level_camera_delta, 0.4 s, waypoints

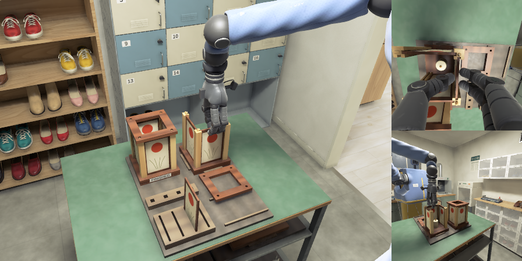R 70 683 915, 1 100 -6, 39 -6 -92, 9, tips 0 -16 177, 15 15 178, -15 16 178. Base. Camera 880, 1 61 79, 100 -2 0

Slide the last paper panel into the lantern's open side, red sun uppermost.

R500484498500500500505t500498500i500502500m500502500
